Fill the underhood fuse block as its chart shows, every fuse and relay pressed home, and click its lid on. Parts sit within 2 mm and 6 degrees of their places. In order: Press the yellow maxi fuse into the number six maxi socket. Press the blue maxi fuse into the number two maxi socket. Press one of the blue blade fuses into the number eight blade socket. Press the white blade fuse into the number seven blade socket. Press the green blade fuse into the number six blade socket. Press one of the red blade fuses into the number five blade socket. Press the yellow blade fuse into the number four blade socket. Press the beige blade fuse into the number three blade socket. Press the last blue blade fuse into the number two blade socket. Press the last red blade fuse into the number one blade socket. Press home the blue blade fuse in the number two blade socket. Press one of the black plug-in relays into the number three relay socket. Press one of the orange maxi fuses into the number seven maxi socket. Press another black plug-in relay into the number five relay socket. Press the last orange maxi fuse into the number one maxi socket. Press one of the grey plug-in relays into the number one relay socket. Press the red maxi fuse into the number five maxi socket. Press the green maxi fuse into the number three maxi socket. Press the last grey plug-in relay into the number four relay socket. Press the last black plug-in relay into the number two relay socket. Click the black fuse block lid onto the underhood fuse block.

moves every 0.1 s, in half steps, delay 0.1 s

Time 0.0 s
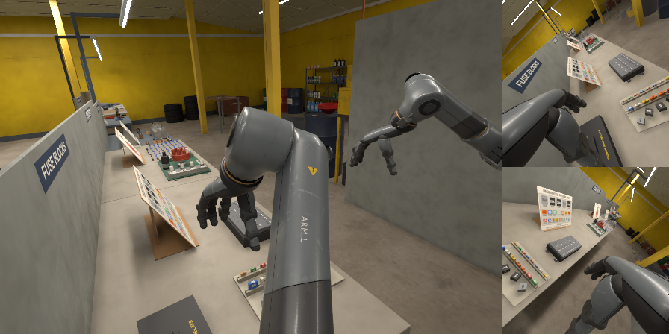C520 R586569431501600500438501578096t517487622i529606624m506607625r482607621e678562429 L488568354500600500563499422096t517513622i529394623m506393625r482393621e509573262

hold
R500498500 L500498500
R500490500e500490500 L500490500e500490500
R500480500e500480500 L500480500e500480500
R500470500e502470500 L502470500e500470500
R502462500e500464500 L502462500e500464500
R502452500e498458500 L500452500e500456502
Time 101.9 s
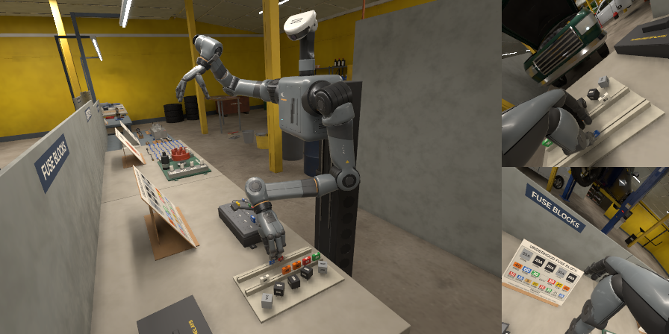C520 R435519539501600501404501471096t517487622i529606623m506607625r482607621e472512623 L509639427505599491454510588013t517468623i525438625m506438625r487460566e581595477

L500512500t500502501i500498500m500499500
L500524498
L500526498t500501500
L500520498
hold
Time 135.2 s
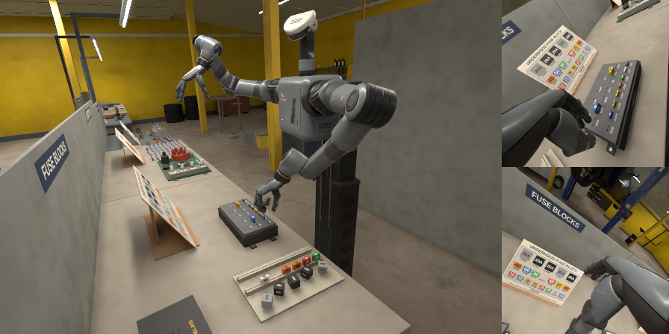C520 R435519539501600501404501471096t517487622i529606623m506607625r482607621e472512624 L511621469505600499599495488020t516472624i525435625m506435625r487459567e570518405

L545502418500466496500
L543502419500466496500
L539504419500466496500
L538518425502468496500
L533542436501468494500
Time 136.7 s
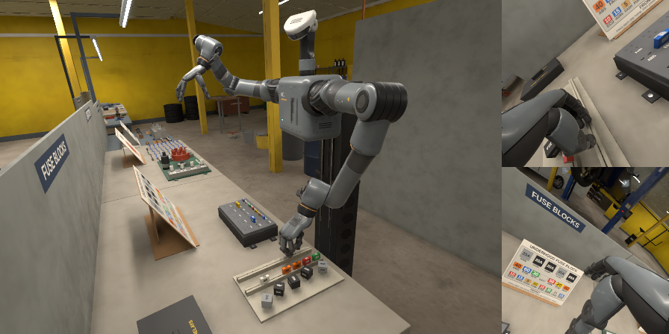C520 R435519539501600501404501471096t517487622i529606623m506607625r482607621e472512624 L528643437511599505588488546020t516472624i525435625m506435625r487459567e575519405

hold
L500492500
L502474500
L500454498500496500500
L497438488498488502500
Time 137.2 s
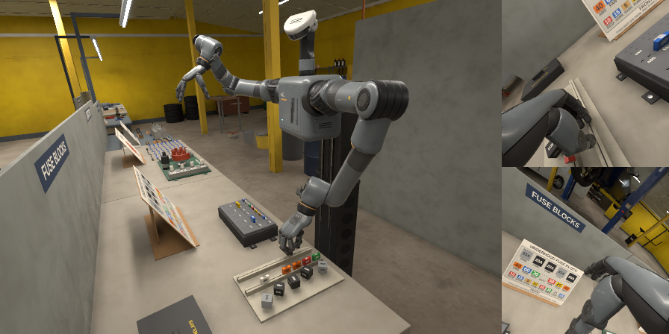C520 R435519539501600501404501471096t517487622i529606623m506607625r482607621e472512624 L528641437511599505588488546020t516472624i525435625m506435625r487459567e576517406

L493426473498480504500
L485422443498474504500
L477426418496472504500
L469438403496470504500
L468448395496470504500
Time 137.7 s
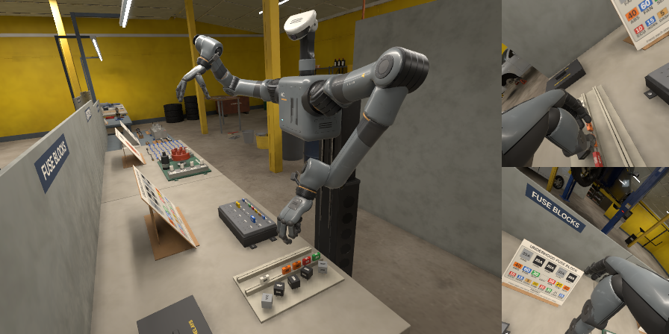C520 R435519539501600501404501471096t517487622i529606623m506607625r482607621e472512624 L525622425507600505578491562020t516472624i525435625m506435625r487459567e588501412

L467454391496470504500
L467454389496470502500
L467454391494468503500
L468456397494470503500
L471462405494472503500
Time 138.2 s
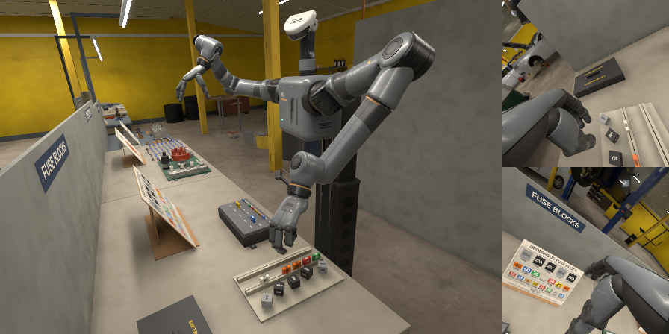C520 R435519539501600501404501471096t517487622i529606623m506607625r482607621e472512624 L516609396502600504557496582020t516472624i525435625m506435625r487459567e592495416

L475466418496476502500
L481472436496482502500
L487480455496488500500
L494490479
L497496494498498500500
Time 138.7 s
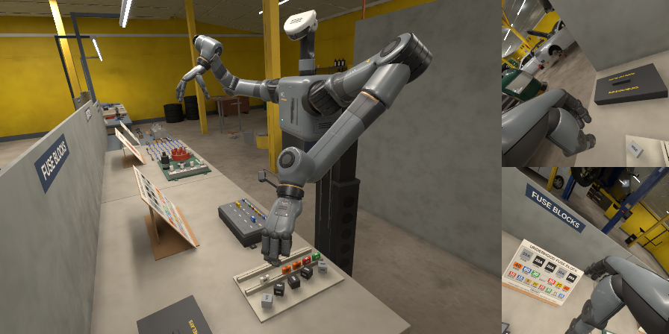C520 R435519539501600501404501471096t517487622i529606623m506607625r482607621e472512624 L510601376500600501540499592020t516472624i525435625m506435625r487459567e590496414

hold
hold
hold
Rm500487500r500495501
Rm500461491r502473499
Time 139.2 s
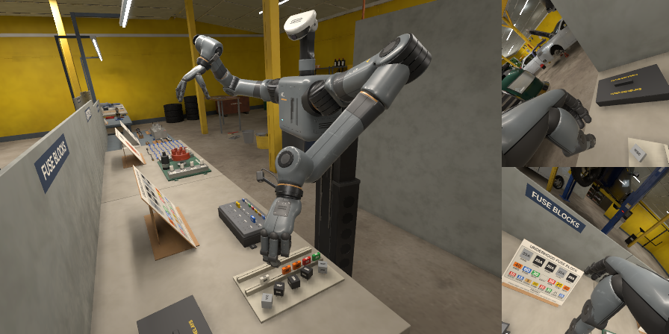C520 R435519539501600501404501471096t517487622i529606623m506607625r482607621e472512624 L509600375500600500539500592020t516472624i525435625m506435625r487459567e589497414

Ri500499500m500443469r505441478
Rm500452455r504441453
Rm500475460r502464448
Rr500490466
hold
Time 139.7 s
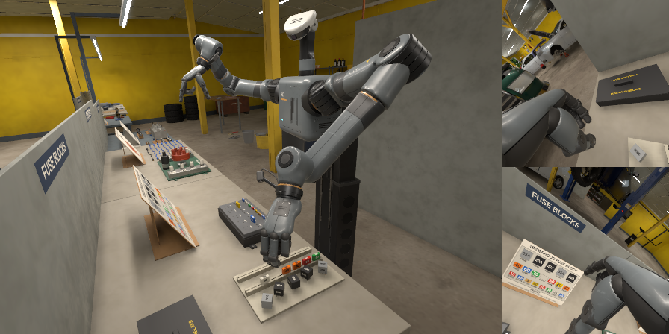C520 R435519539501600501404501471071t517487622i529605624m506544579r487540574e472512624 L509600375500600500539500592020t516472624i525435625m506435625r487459567e589497414

Rm500500498
Rr500500499
R502506498498500498500
R505514489491502493500
R510526481484504488500e502510504
R517538474480506480500e505512507
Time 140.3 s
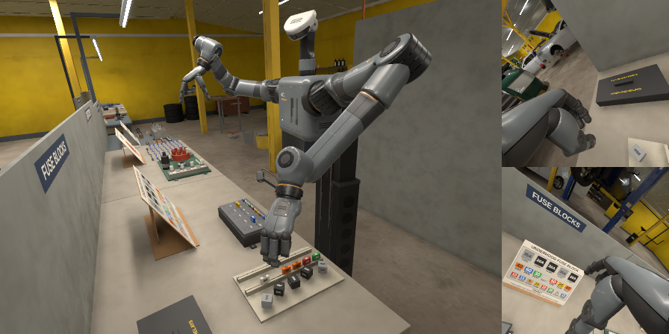C520 R436521538503600498404502472071t517487622i529605624m506544575r487540567e471513624 L509600375500600500539500592020t516472624i525435625m506435625r487459567e589497414

R524548467473508473500e508522513
R531552458466512466500e510526517
R539552453459518458500e512526517
R545548451454524449500e514532519
R548538448451532437500e516534520
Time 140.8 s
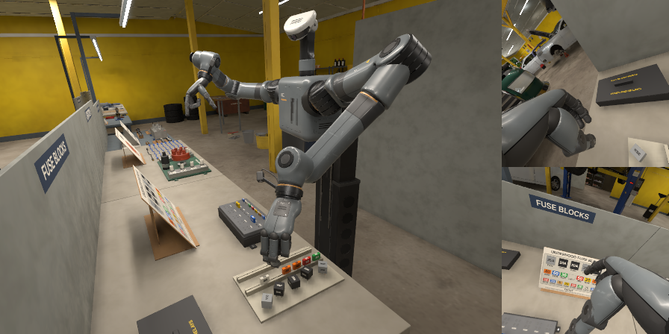C520 R443532528524594474404518477071t517487622i529605624m506544575r487540567e473518627 L509600375500600500539500592020t516472624i525435625m506435625r487459567e590497414

R548524448447540428500e518538520 Le504504500
R542506449444546418500e523538524
R529494456443552408500e527538525 L500500500
R510482465446560395500e529534527
R491480477449564385500e531536525
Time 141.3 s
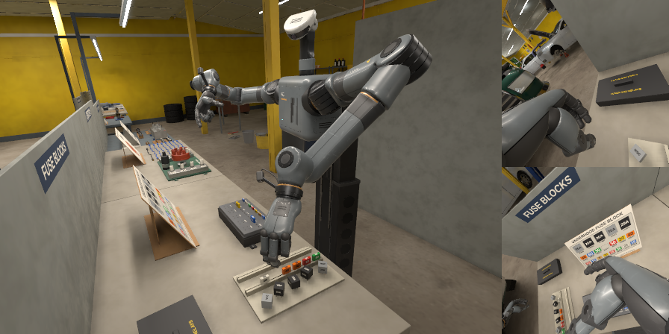C520 R456536511550534420433573489071t517487622i529605624m506544575r487540567e479528632 L509600375500600500539500592020t516472624i525435625m506435625r487459567e590497414

R467484490452568377500e533538522
R444496504455570368500e537534526
R428516520456572362500e539530526
R414542538458574360500e543530527
R412572554460574358500e543524525
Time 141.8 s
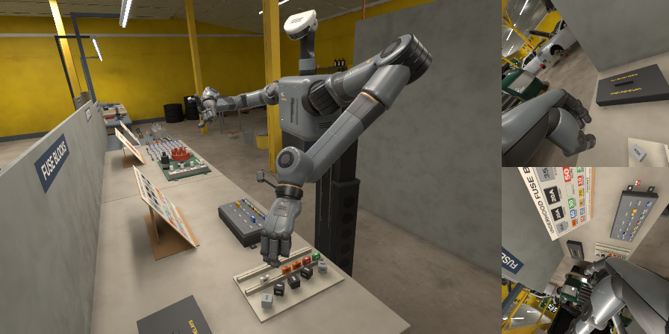C520 R443532509482468407527589464071t517487622i529605624m506544575r487540567e487536639 L509601375500600500539500592020t516472624i525435625m506435625r487459567e590497414

R417598568462574357500e543520523
R428622579462576361500
R448640587465578367500
R470652592468578375500
R495654593468576383500
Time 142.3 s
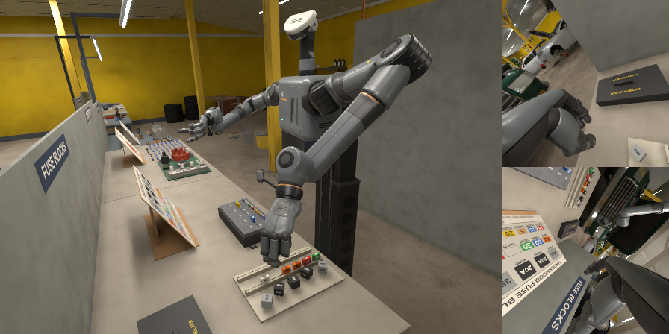C520 R421561530413521456546503411071t517487622i529605624m506544575r487540567e499541645 L509600375500600500539500592020t516472624i525435625m506435625r487459567e590497414

R516650591472576393500e540508518
R532640587477574402500
R544626582482570413500
R553612572487564425500
R555596562493558436500e521500508
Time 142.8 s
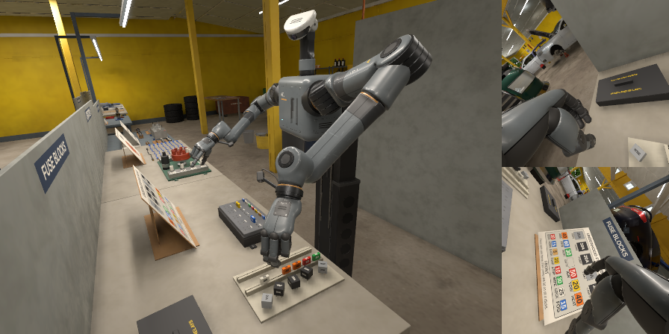C520 R427602555452588493463473411071t517487622i529605624m506544575r487540567e509543649 L509600375500600500539500592020t516472624i525435625m506435625r487459567e590497414

R554578552494550448500e517496506
R547560543497542458500e515496506
R538544532498532468500
R527528521499520478500
R514514513501510490500
